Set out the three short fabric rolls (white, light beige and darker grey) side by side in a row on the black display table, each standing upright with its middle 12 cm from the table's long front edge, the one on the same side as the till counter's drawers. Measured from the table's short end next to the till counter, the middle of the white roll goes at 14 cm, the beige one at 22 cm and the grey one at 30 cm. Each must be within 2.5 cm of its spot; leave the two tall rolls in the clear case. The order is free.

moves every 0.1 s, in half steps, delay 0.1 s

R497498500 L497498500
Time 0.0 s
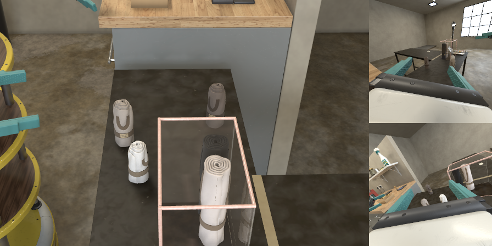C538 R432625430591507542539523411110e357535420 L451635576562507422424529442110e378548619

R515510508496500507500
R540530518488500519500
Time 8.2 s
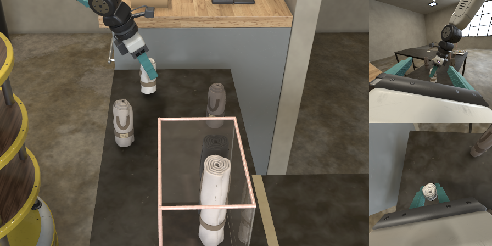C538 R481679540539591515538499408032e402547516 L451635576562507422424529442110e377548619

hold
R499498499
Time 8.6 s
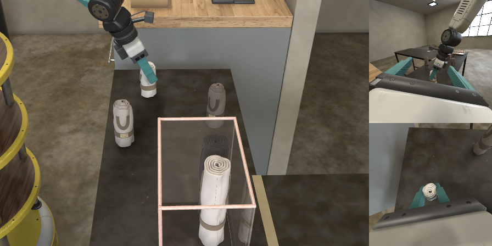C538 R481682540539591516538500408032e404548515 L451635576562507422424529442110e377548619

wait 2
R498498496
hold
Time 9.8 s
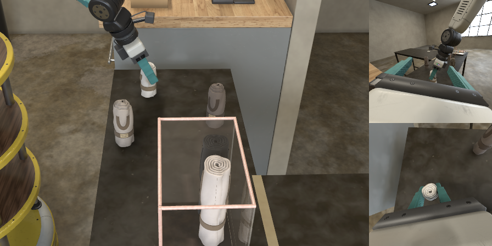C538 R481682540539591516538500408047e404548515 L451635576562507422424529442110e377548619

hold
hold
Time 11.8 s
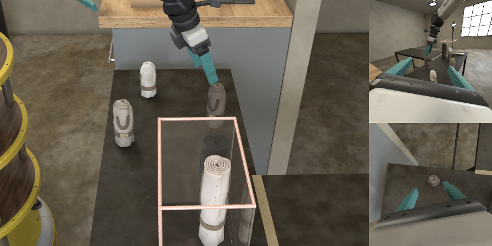C538 R519656503533593514538500407080e416556501 L451635576562507422424529442110e377548619

hold
hold
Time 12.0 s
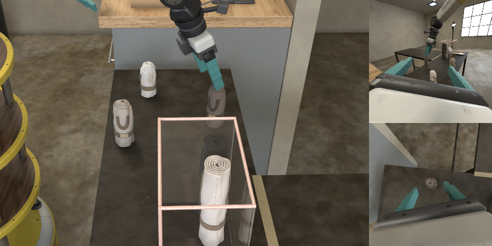C538 R521658501533593514538501407080e418559500 L451635576562507422424529442110e377548619

R499498499500500500500
R499498499
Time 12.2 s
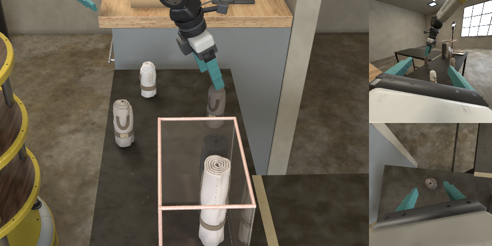C538 R521658501533593514538500407080e418559500 L451635576562507422424529442110e377548619

hold
R501512499
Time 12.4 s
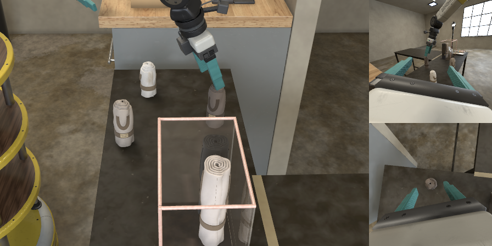C538 R522658501533593514538500407080e418559500 L451635576562507422424529442110e377548619

R510538501
R517560505
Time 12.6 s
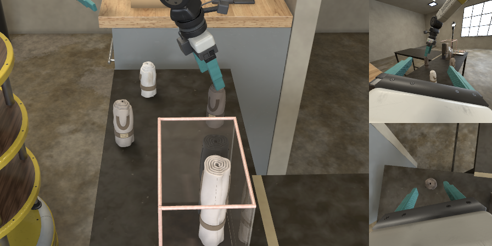C538 R522659501533593514538500407080e418560500 L451635576562507422424529442110e377548619

R519568506
R517562505499502499500
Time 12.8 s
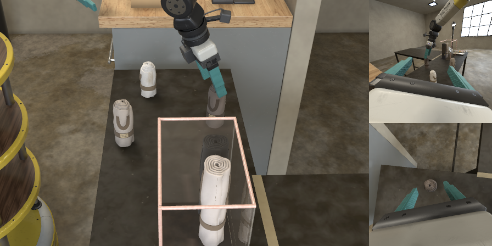C538 R524666502533593514538500407080e421565500 L451635576562507422424529442110e377548619

R513548504
R506528503
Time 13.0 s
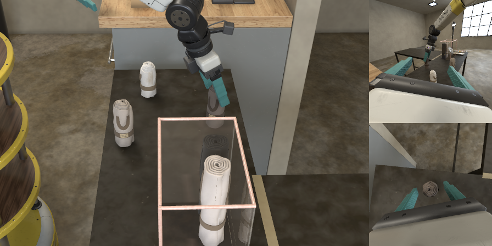C538 R526673503533593513537500407080e424571500 L451635576562507422424529442110e377548619

R501510499
R499500499
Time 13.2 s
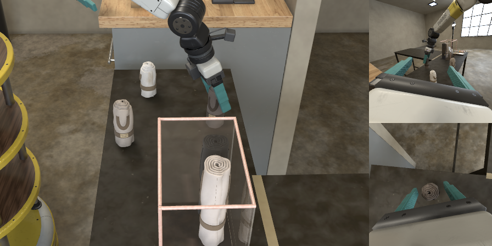C538 R527677503533593513537500407080e425574501 L451635576562507422424529442110e377548619

hold
R499498499500500500460
R499498499500500500460
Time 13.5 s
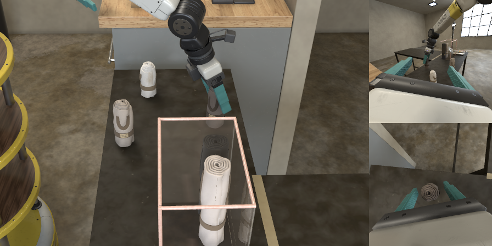C538 R527677503533593513537500407080e425574501 L451635576562507422424529442110e377548619

R497498497501500499460
hold
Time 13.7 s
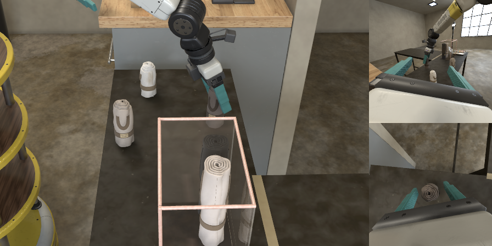C538 R527677503533593513537500407080e425574501 L451635576562507422424529442110e377548619

R499498499500500500468
hold
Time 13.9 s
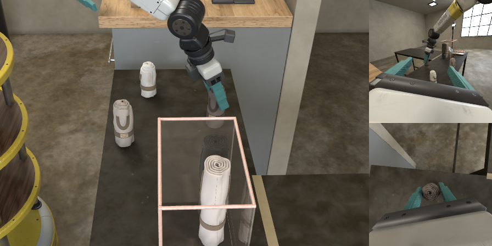C538 R527677503534593513537500407042e425573500 L451635576562507422424529442110e377548619

hold
hold
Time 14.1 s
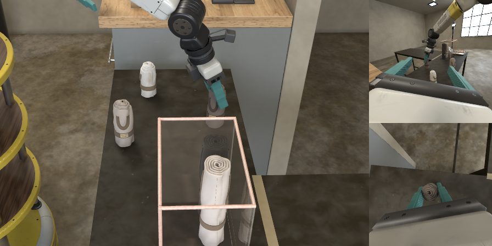C538 R527677503534593513537500407040e425574501 L451635576562507422424529442110e377548619

hold
hold
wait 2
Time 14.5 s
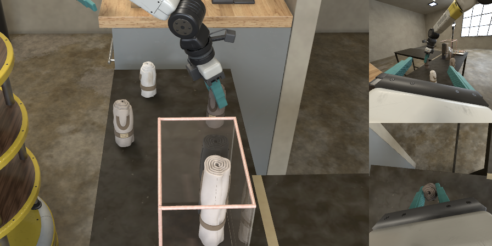C538 R527677503534593513537500407032e425574501 L451635576562507422424529442110e377548619

R487470496
R471444496
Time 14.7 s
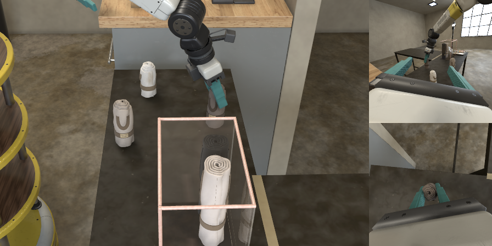C538 R527677503533593513537500407032e425574501 L451635576562507422424529442110e377548619

R442444496
R410464491501498501500
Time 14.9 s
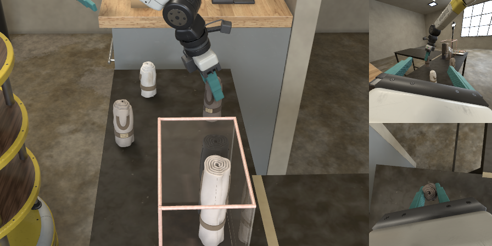C538 R523670503534593513537499407032e422568501 L451635576562507422424529442110e377548619

R395482491
R392496491
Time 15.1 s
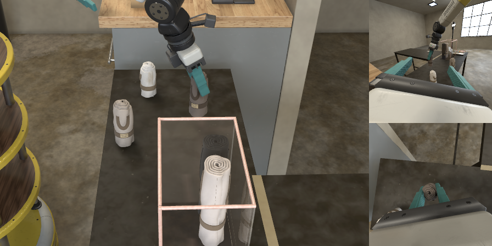C538 R512666502534593514538500407032e417557500 L451635576562507422424529442110e377548619

R391502492
R393508492499498501500
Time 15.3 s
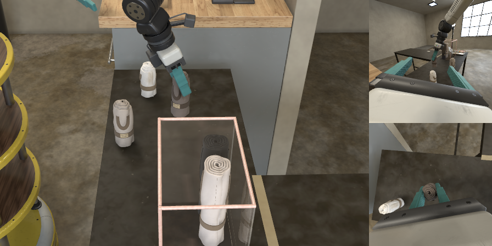C538 R501667501534593514538500408032e411549499 L451635576562507422424529442110e377548619

R410526491
R432542492
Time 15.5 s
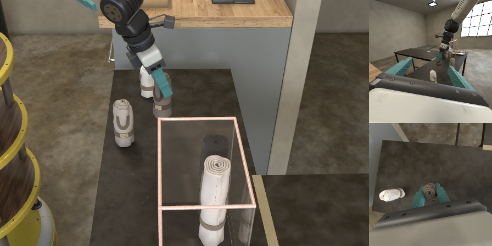C538 R489668501534593514539500408032e405542496 L451635576562507422424529442110e377548619

R460544493501500501500
R484534496
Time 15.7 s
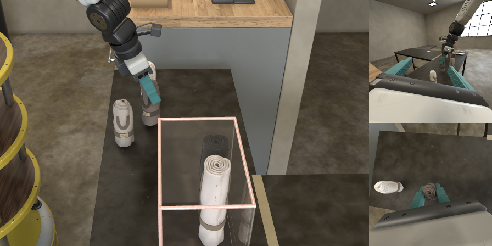C538 R483673500533593514539500408032e404540492 L451635576562507422424529442110e377548619

R496520499
hold
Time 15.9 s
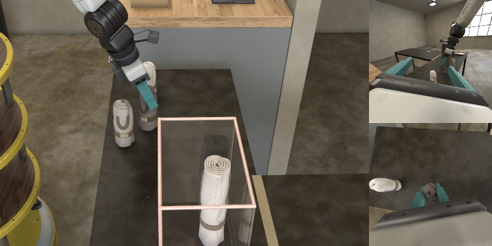C538 R482677500533593514539500408032e406542490 L451635576562507422424529442110e377548619

hold
hold
R499500499500500500540
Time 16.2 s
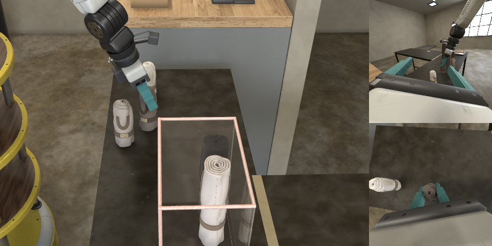C538 R482677500533593514539500408032e407542489 L451635576562507422424529442110e377548619

R499500499500500500540
R499498499500500500540
R499498499500500500540
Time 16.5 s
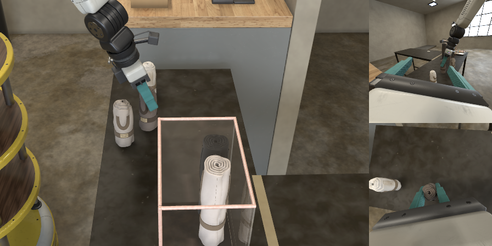C538 R482677500533593514539500408036e407542490 L451635576562507422424529442110e377548619

R499498499500500500522
hold
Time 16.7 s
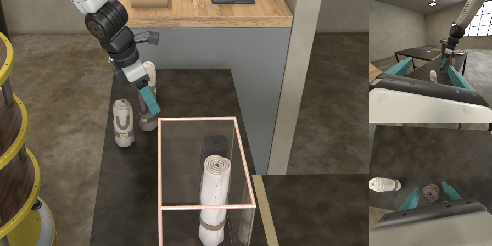C538 R482677500533593514539500408072e407542490 L451635576562507422424529442110e377548619

hold
hold
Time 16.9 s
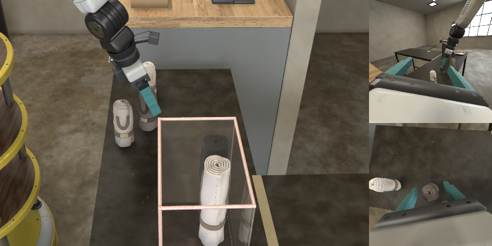C538 R482677500533593514539500408080e407542490 L451635576562507422424529442110e377548619

R491480495
R478444488
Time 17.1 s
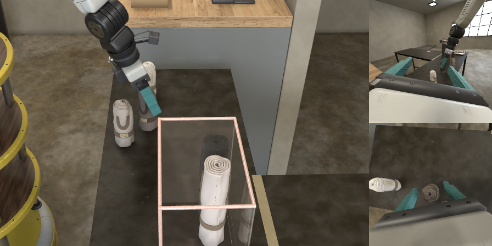C538 R482677500533593514539500408080e407542490 L451635576562507422424529442110e377548619

R462420479500498500500
R453414468500496503500
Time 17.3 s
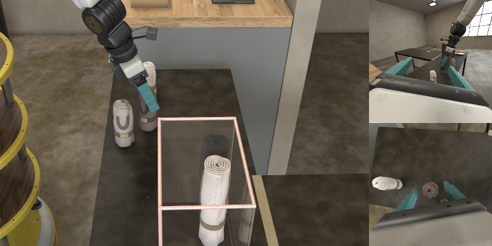C538 R480671499533593514539500408080e402538490 L451635576562507422424529442110e377548619

R446426453497494506500
R436446436497492506500
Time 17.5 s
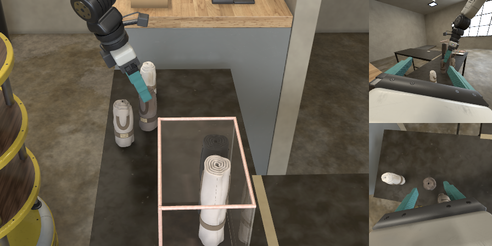C538 R476662496532593515540500408080e395532489 L451635576562507422424529442110e377548619

R440474435497494506500
R455506443499496504500
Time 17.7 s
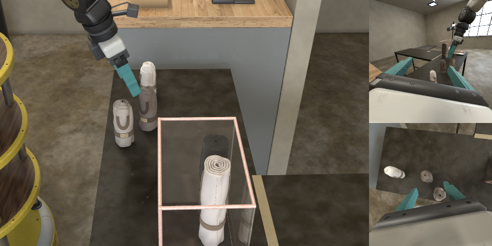C538 R469655489530594514543500410080e388527486 L451635576562507422424529442110e377548619

R473518464
R488510484499498501500
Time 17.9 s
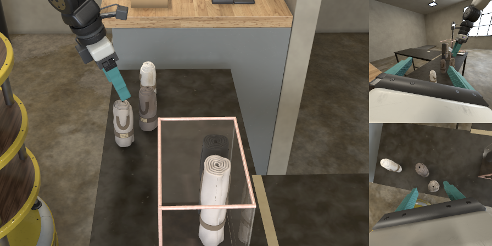C538 R464656483529595514544500410080e386525482 L451635576562507422424529442110e377548619

R496502496
hold
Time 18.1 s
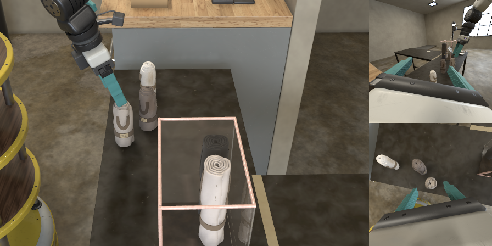C538 R463657481528595514545500411080e386525481 L451635576562507422424529442110e377548619

hold
hold
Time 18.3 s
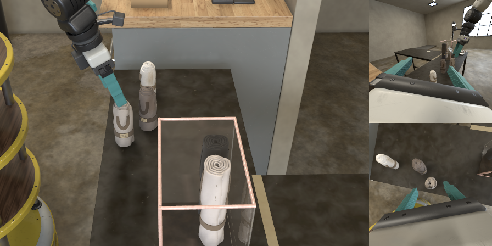C538 R463657481528595514545500411080e386526481 L451635576562507422424529442110e377548619

hold
R497500500
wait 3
R506526503500502500500
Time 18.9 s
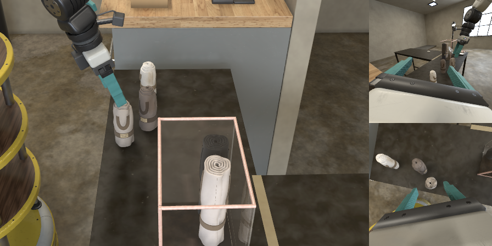C538 R462657481528595514545500411080e386526481 L451635576562507422424529442110e377548619

R514556505
R517570505
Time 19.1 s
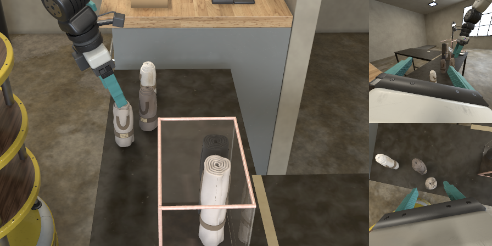C538 R463659482528595514545500411080e388527481 L451635576562507422424529442110e377548619

R514568505
R512556505
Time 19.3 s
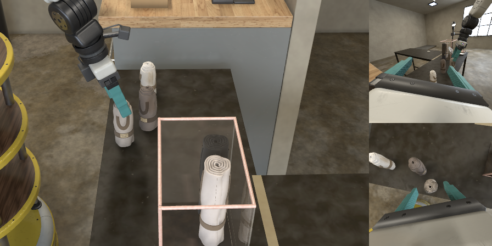C538 R465668482527595514544500410080e395531480 L451635576562507422424529442110e377548619

R510540504
R504520501
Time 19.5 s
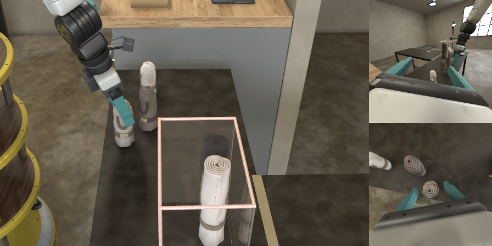C538 R467674483527595514544500410080e400535478 L451635576562507422424529442110e377548619

hold
hold
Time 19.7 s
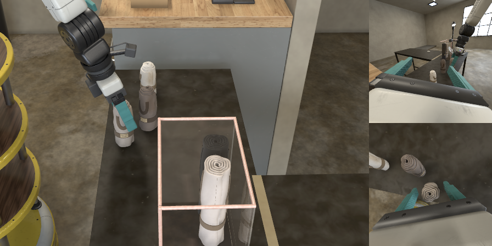C538 R468677483528595514544500410080e402537478 L451635576562507422424529442110e377548619

R499498499500500500460
R499500499500500500460
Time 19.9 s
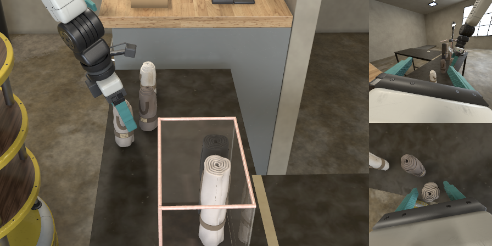C538 R467677483528595514544500410080e402537477 L451635576562507422424529442110e377548619

R499500499501500499460
hold
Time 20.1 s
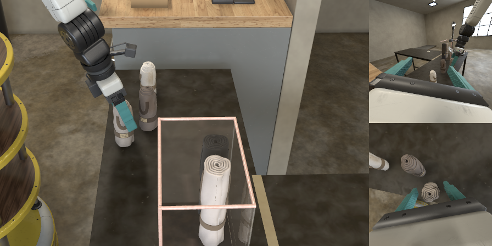C538 R468677483528595514544500410080e402537478 L451635576562507422424529442110e377548619

R499498499500500500472
R499498499
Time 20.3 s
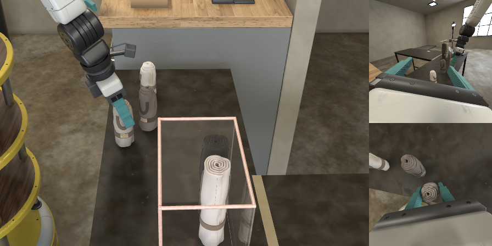C538 R468677483528595514544500410040e402537476 L451635576562507422424529442110e377548619

hold
hold
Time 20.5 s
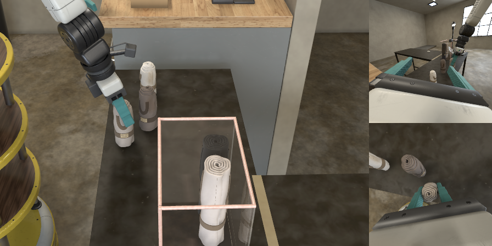C538 R468677484528595514545500410040e402537477 L451635576562507422424529442110e377548619

hold
hold
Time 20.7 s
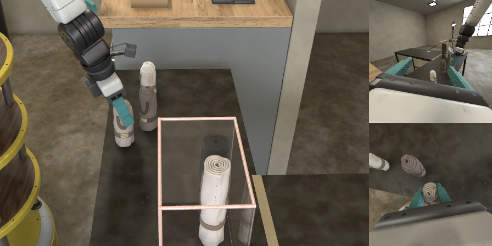C538 R468677483528595514544500410032e402537477 L451635576562507422424529442110e377548619

hold
hold
R493470507
